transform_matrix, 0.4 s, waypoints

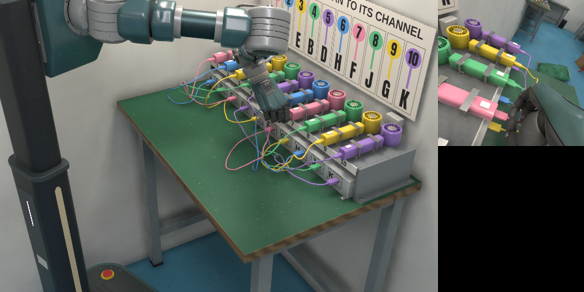R 478 -355 112, 28 -6 -96, -42 -90 -7, 0, tips 17 40 106, 19 53 108, 7 45 63, -10 43 56, -22 42 51. Base. Camera -645 -1069 892, 64 54 -55, 65 -76 0
matrix: 0.863 -0.420 0.281 0.478 -0.422 -0.905 -0.057 -0.355 0.279 -0.070 -0.958 0.112; gripper: 0.000; thumb: 0.017 0.040 0.106; index: 0.019 0.053 0.108; middle: 0.007 0.045 0.063; ring: -0.010 0.043 0.056; little: -0.022 0.042 0.051
base: 0.000 0.000 0.000

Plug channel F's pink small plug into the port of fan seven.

matrix: 0.861 -0.420 0.288 0.481 -0.422 -0.905 -0.058 -0.356 0.285 -0.071 -0.956 0.114; thumb: 0.018 0.041 0.104; index: 0.019 0.054 0.104; middle: 0.006 0.044 0.069; ring: -0.010 0.042 0.060; little: -0.022 0.041 0.054
